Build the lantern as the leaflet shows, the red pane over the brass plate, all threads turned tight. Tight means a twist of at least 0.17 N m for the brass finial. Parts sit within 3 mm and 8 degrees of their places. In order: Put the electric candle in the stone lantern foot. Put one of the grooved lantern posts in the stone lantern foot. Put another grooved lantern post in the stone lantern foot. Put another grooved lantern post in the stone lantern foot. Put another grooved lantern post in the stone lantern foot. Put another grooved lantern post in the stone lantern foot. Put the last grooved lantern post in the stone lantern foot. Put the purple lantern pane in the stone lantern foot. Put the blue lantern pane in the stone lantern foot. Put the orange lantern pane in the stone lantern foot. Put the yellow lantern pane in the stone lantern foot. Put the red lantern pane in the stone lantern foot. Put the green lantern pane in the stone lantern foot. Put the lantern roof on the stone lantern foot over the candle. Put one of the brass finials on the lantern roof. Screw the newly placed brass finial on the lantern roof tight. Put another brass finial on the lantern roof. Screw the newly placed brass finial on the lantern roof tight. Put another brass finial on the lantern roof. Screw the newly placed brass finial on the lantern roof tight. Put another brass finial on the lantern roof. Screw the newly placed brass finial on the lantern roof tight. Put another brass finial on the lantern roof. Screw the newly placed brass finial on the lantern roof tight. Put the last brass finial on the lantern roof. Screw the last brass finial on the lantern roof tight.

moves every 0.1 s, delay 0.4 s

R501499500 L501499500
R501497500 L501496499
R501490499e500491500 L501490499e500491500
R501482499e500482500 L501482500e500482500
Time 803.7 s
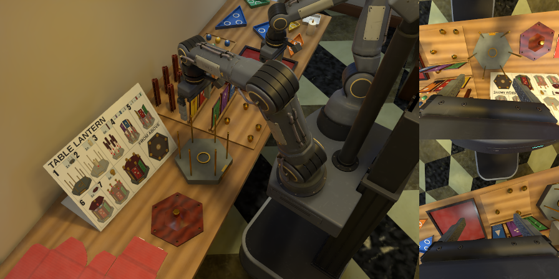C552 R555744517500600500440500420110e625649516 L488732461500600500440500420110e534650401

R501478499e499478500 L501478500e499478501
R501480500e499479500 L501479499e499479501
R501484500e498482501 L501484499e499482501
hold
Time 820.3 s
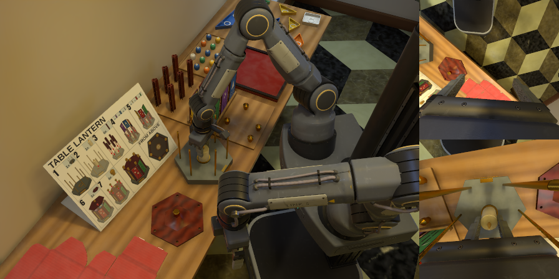C552 R494780452501600500450500413036e529653469 L512721342500600500520500402110e587640337

R501505500
R501505501
hold
hold
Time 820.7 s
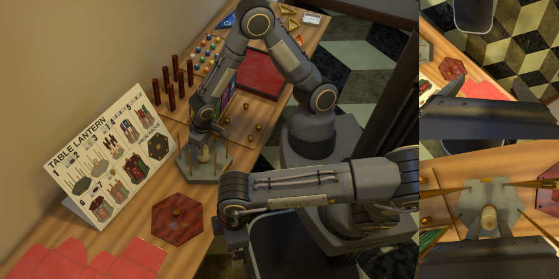C552 R494779452501600500450500413036e530652469 L512722342500600500520500402110e587640337

R501502501500501500516
hold
R501502501500500500500
hold
hold
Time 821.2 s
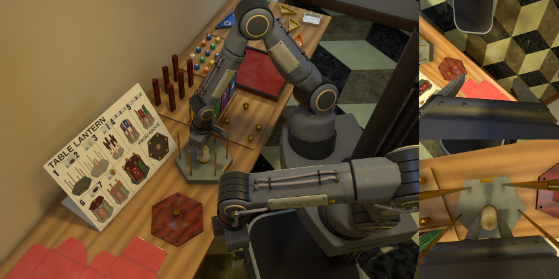C552 R494780452501600500450500413036e529653468 L512722341500600500520500402110e587640337

hold
R501492500
R501479500
R501463500
R501450500
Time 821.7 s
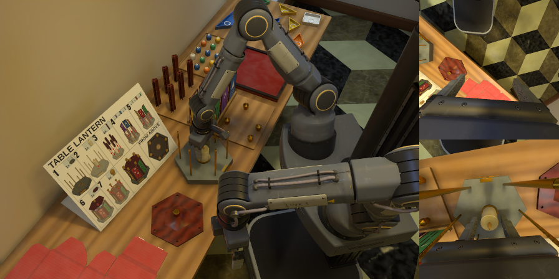C552 R494780452501600500450500414052e529653468 L512721342500600500520500402110e587640337

R501442500
R500438500
R496444509
R489456524500499500500
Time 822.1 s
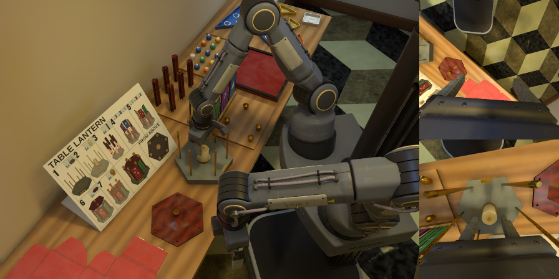C552 R494772452501600500449500414052e535649471 L512721342500600500520500402110e587640337

R482472539
R477490549500498500500
R475504554
R473508557501498500500
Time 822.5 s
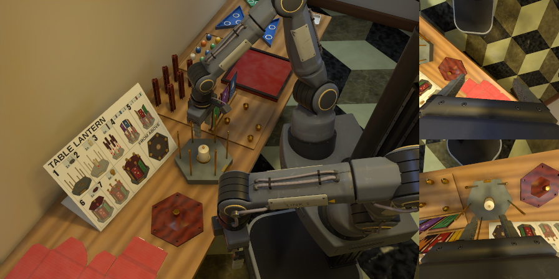C552 R493747453500600500450500414052e551641478 L512721341500600500520500402110e587640337

R473508556501498500500
R474507556500498500500
R474506555500498501500
R474507555
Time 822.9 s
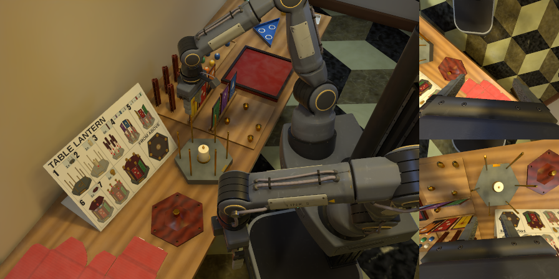C552 R484741472500600499452500413052e551642483 L512721342500600500520500402110e587640337

R476511551501499501500
R478518546501498500500
R484523535
R491524519
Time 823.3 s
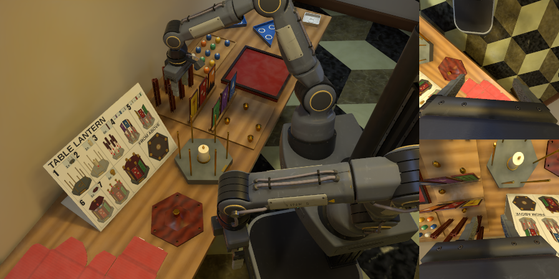C552 R472744496501600499454500411052e540649487 L512721342500600500520500402110e587640337

R497518507
R500510501
R501505500500500501500
R501503499
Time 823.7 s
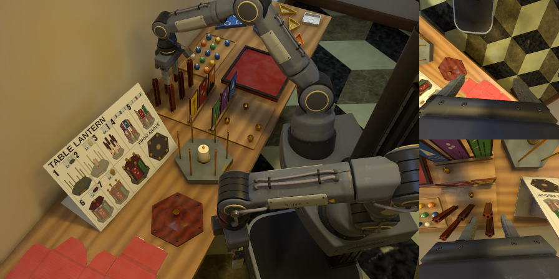C552 R463752516501600500456500410052e529659493 L512721342500600500520500402110e587640337

hold
R501500499
hold
hold
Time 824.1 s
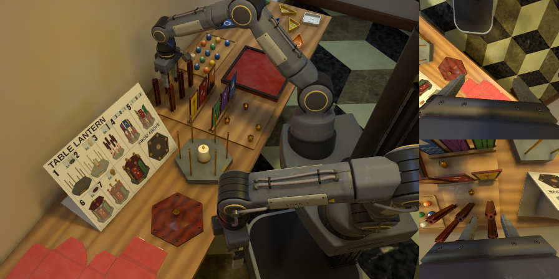C552 R462757518501600500456500410052e527662494 L512721342500600500520500402110e587640337

hold
hold
hold
R501498498
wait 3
R501507498
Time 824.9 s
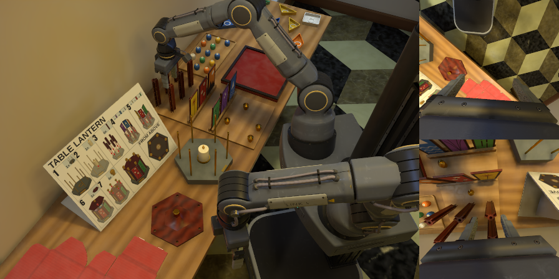C552 R462758518500600500456500410052e527662494 L512721342500600500520500402110e587640337

R500516497
R500522497
R501523499
R502521499
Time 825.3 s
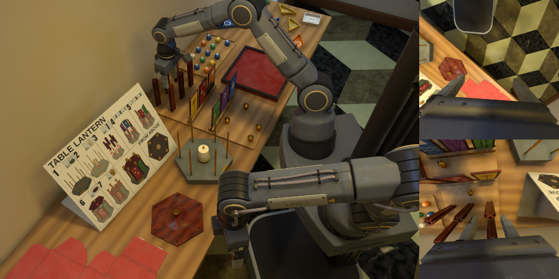C552 R462758517500600500456500410052e527662494 L512721342500600500520500402110e587640337

R501517499500500500460
R501509500500500500460
R501502500500500501460
hold
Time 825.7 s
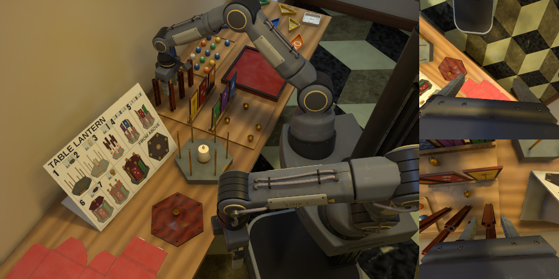C552 R461767517500600500456500410052e524666494 L512721342500600500520500402110e587640337

R501499500500500500460
R500499500500500500466
R501497500
R501484500
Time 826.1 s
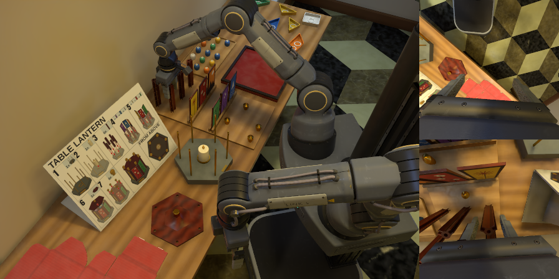C552 R461772516500600500456500410041e522668495 L512721342500600500520500402110e587640337

R501468499
R501451499
R501440499
R501434499
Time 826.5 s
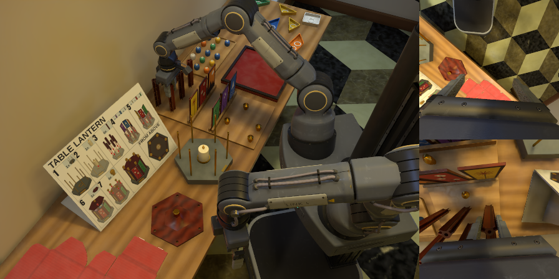C552 R461771517500600500456500410031e522668495 L512721342500600500520500402110e587640337

R502435497500501499500
R506438490500504499500
R511442479500508500500
R519455464500513500500
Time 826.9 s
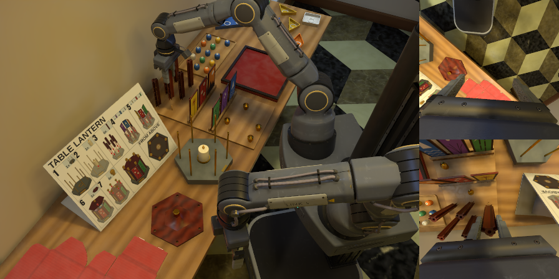C552 R461749516500600500456500410031e529660493 L512721342500600500520500402110e587640337

R524467452500517500500
R528481444500520500500
R529491443500521499500
R529496443500521499500
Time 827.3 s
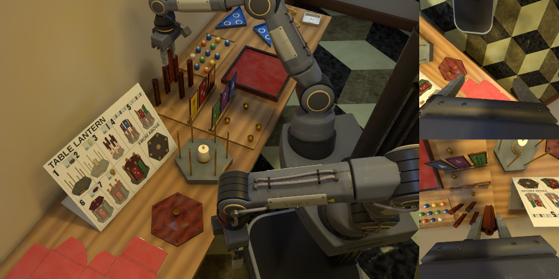C552 R464724510500600500449500414031e537652490 L512721342500600500520500402110e587640337

R527498444499520500500
R522504456499516500500
R515511471500511500500
R507513486500506500500
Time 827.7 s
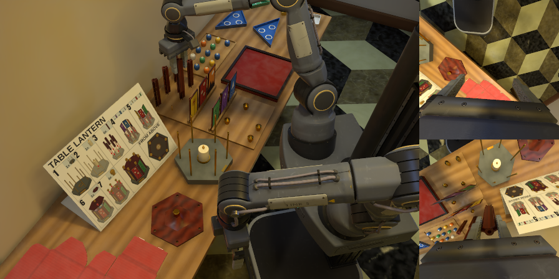C552 R476717487500600500426500433031e551642485 L512721342500600500520500402110e587640337

R503511495
R502508500
R501506501
R501505500
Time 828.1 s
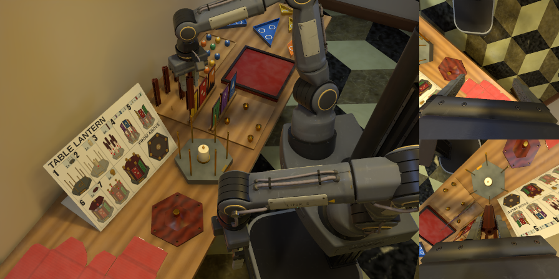C552 R484720470500600501414500450031e558639483 L512721342500600500520500402110e587640337

R501504500
R501502500
R501501500
hold
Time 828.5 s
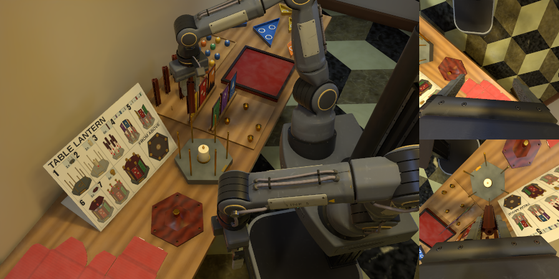C552 R484723470500600500413500450031e557639482 L512721342500600500520500402110e587640337

hold
hold
R501504500499500500500
R501508500
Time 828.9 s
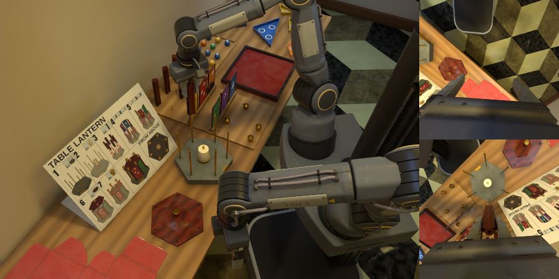C552 R484724469500600500413500450031e557640482 L512721342500600500520500402110e587640337

R501509500
R501507500
hold
hold
hold
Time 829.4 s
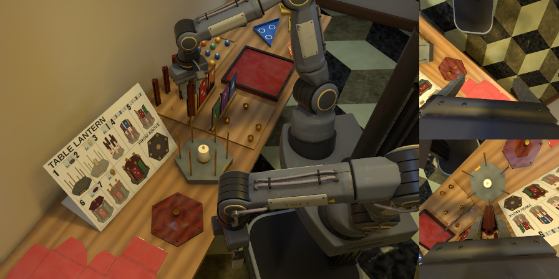C552 R484727469500600499413500450031e556640482 L512721342500600500520500402110e587640337

R501512500
R501527500
R501539500500501500500
R501543500
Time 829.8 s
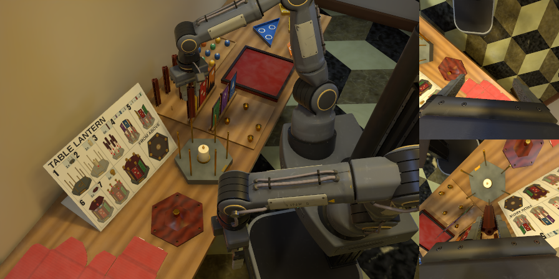C552 R484728469500600499413500450031e555640482 L512721342500600500520500402110e587640337

R502547500
R502546500
R501541500
R501535500
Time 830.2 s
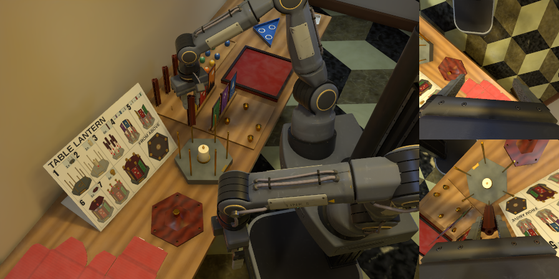C552 R484741469500600499413500451031e551641481 L512721342500600500520500402110e587640337

R501524500
R502515500
R502507500
R501502500
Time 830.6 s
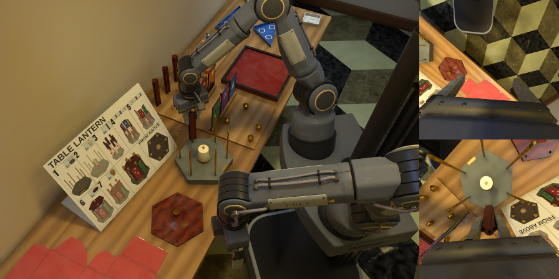C552 R484758469500600499413500451031e541646478 L512721342500600500520500402110e587640337

hold
hold
R501502501500500500513
hold
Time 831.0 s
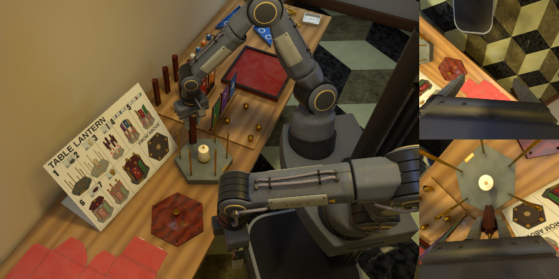C552 R484766469500600499413500451031e536649477 L512721342500600500520500402110e587640337

hold
hold
hold
hold
R501491500
